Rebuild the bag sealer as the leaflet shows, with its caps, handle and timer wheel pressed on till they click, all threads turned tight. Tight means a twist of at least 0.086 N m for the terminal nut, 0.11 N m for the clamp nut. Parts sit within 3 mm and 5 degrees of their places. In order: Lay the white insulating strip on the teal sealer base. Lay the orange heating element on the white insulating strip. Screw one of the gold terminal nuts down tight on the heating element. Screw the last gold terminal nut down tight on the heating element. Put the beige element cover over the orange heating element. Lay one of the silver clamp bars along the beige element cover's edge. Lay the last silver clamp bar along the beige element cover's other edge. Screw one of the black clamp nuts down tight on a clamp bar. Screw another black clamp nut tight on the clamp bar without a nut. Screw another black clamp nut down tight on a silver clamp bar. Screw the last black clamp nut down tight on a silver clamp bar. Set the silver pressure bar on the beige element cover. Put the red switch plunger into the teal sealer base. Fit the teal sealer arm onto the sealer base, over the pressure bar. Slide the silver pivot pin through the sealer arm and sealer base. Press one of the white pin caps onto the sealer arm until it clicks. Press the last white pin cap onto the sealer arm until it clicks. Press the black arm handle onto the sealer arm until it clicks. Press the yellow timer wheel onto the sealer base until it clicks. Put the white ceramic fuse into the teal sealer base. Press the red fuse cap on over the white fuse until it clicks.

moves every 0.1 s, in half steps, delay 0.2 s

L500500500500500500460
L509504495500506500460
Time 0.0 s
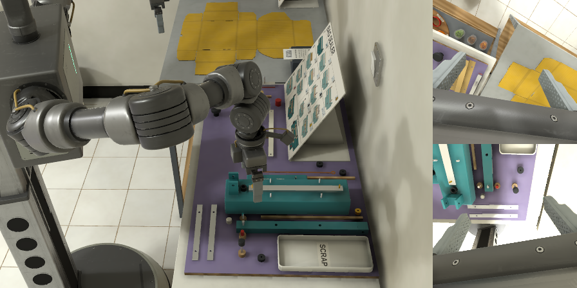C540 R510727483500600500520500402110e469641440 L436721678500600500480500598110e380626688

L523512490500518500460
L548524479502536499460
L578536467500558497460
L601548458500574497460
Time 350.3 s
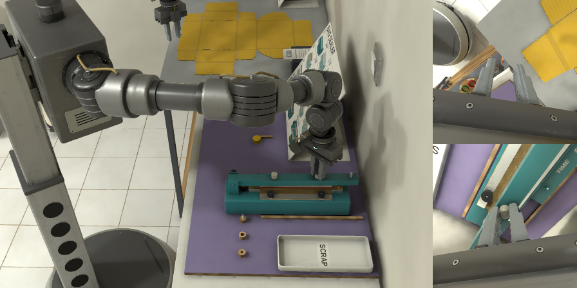C540 R557758518500600500433500574015e511667484 L445746697500600500582500558028e395641708

hold
hold
hold
R500496500
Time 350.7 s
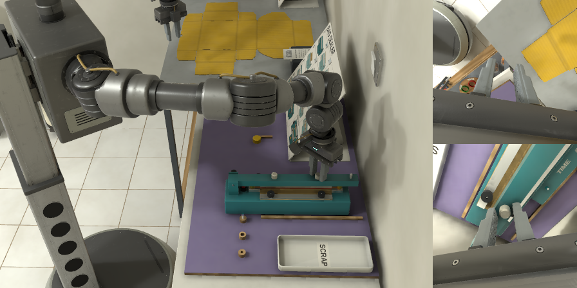C540 R557759518500600500433500574025e511667485 L445746697500600500582500558028e395641708

R500484500
R495470504500502500523
R478464530500512500500
R459468562498526501500
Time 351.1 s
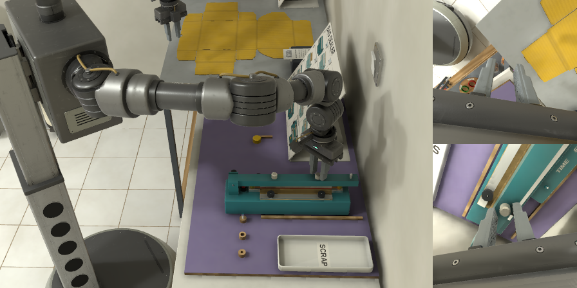C540 R557756518500600500433500574025e511666485 L445746697500600500582500558028e395641708

R441480591498536501500e507478536
R431496604498542501500e509478547
R425504609500544503500e512486556
R427510608500544503500e512492566
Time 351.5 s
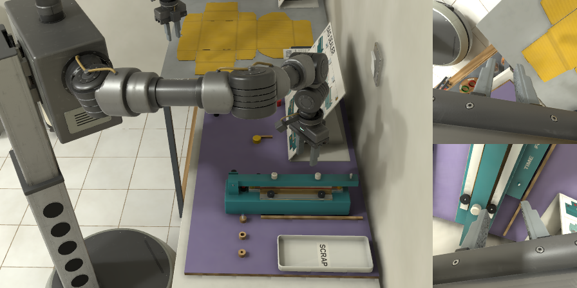C540 R548751532499600499449500586048e511663487 L445746697500600500582500558028e395642708

R428516607500544503500e512500572
R427520608500546503500
R427522608500546503500
R428524607500544503500
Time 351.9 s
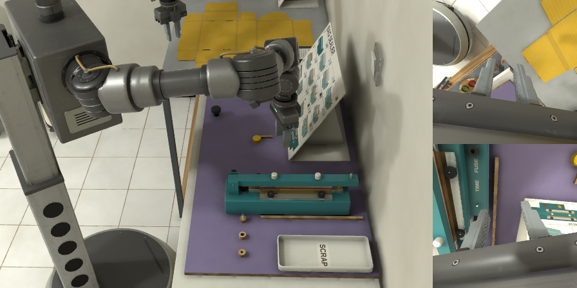C540 R533754554498600499478500598048e514661500 L445746697500600500582500558028e395642708

R428526607501544502500
R430526606501544502500
R430526606503544503500e489520597
R428526607503544503500e481508604
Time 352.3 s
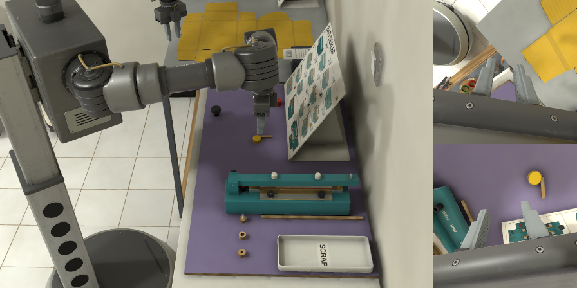C540 R518759577497600500510500600048e515666518 L445746697500600500582500558028e395642707

R428524607501544502500e477514602
R428524607501544502500e473526600
R428526607501544502500
R431526604501544502500
